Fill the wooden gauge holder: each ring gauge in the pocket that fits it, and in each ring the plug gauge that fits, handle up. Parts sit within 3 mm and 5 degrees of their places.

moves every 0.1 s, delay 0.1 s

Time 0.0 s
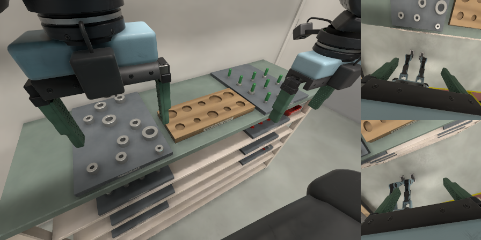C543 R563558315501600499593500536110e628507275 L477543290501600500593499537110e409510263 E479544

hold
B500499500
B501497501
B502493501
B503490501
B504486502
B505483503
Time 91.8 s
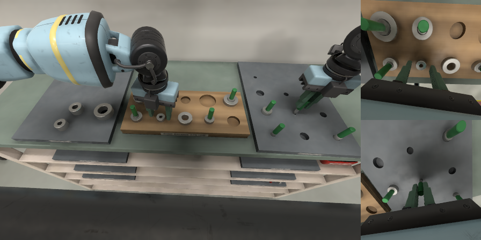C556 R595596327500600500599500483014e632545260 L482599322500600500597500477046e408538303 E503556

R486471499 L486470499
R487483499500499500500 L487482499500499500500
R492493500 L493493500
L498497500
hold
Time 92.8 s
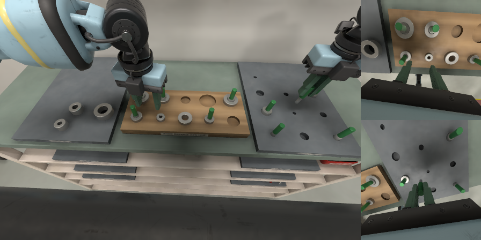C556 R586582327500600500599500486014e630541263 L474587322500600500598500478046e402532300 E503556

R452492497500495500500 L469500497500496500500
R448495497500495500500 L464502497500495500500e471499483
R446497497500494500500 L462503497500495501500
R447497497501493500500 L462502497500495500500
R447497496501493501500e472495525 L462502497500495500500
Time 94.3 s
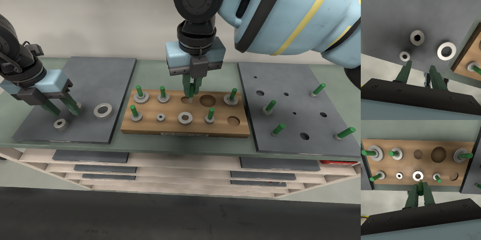C556 R503576322500600502598500522014e578534298 L415590316500600500600500507046e362537264 E503556

R452509497500495501500e456503504 L474505498
R464517498e467507502 L482509499500498500500
R477522498501498500500 L488511499
R489524499 L495512499
R496521500 L499510500
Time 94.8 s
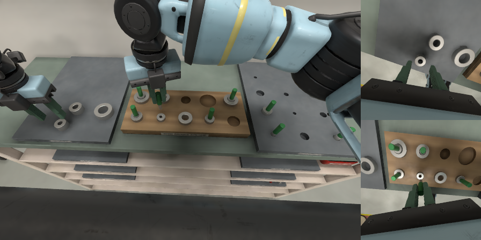C556 R483584320500600502596499528014e558536300 L405594315500600500599500512046e358539255 E503556

R500514501 L500507501
R501509500 L500504500
R500504500 L500502500
hold
hold
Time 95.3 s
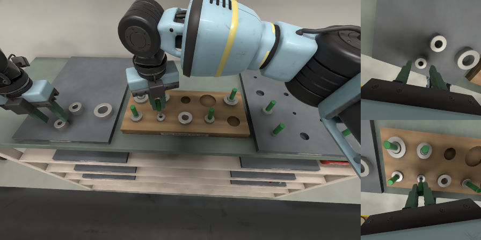C556 R483589321500600502596500528014e558540301 L404597316500600500599500512046e357540255 E503556

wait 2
R500500500499500500500 L500502499
R500500500498500500500 L500505499
R500501500 L500508500
R500503500 L501510500
R500506500 L501510500
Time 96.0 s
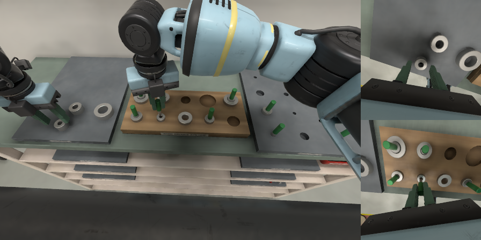C556 R483590321500600500596500528014e557540300 L405599316500600500599500512046e357540255 E503556

R500508500 L500510500
R500510500 L499508500
R500512500 L500505500
R500513500
R500512500
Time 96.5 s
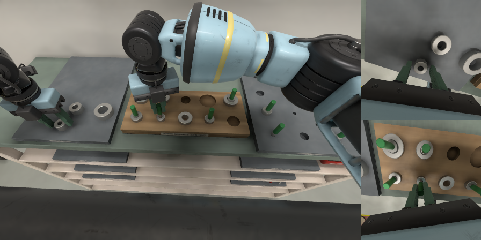C556 R483595321500600500596500528014e557543300 L405603315500600500599500512046e357541255 E503556

R500507500
hold
hold
R500500500500500500516 L500500500500500500460
L500500500500500500460
L500500500500500500460
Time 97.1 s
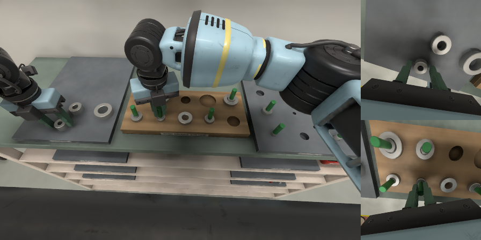C556 R483598321500600500596500528019e557545300 L405603315500600500599500512046e357541256 E503556

hold
hold
L500500500500500500460
hold
hold
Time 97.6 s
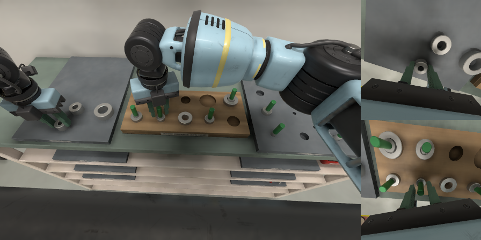C556 R483598321500600500596500528030e557545300 L405603315500600500599500512032e357541256 E503556

R500499500 L500499500
R500492500 L500493500
R501483500 L503484501
R505472499e502482501 L514477504500501500500
R509464499499501500500e507478500 L524475506500502500500
R511469499 L524482506500502500500
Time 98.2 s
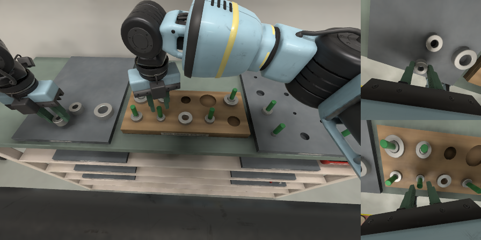C556 R484588320500600500596500528030e558541301 L409596317500600500599500511032e358540257 E503556

R511481499 L519490506
R506493498 L510497503500501500500
hold
R500500500 L500500500
hold
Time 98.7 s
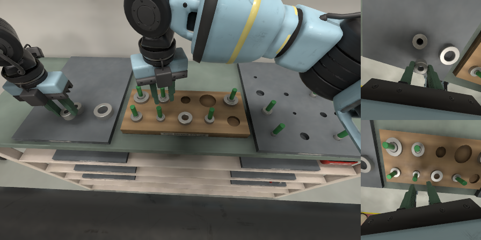C556 R488581320500600500596501527030e562536300 L415592318500600500600500508032e361538264 E503556

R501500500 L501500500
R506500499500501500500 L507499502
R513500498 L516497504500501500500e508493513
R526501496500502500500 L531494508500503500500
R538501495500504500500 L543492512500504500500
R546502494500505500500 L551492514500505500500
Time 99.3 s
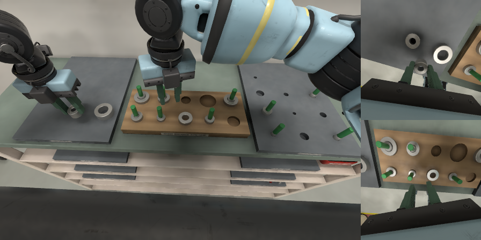C556 R494582319500600500597500525030e568537300 L422591321500600501600500507032e365536269 E503556

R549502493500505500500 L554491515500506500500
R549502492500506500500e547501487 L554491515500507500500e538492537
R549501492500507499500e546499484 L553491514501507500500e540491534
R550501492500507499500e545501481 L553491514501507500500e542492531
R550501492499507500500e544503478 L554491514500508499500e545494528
